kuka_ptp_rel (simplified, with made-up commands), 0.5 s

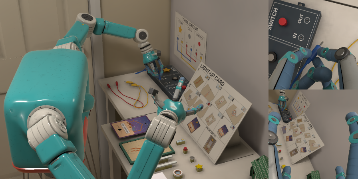R joints 37 46 8 118 106 -66 78, 438 -194 432, 32 94 -11, 94 -33 -12, 126, tips 0 -73 123, 72 0 123, 0 72 123, -72 0 123. L joints 19 93 -38 78 125 -52 59, 431 605 105, 40 -29 -87, -18 -95 23, 0, tips 0 18 123, 13 0 125, 0 17 79, -7 0 125. Torso joints 456. Base. Camera 290 -1390 1159, 1 87 -50, 100 -2 -2

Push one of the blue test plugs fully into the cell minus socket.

R: PTP_REL {A1 -0.01, A2 -0.01, A3 0.00, A4 -0.05, A5 0.02, A6 -0.01, A7 -0.05}
L: PTP_REL {A1 -2.31, A2 1.18, A3 1.65, A4 3.38, A5 -6.39, A6 7.42, A7 -12.82}
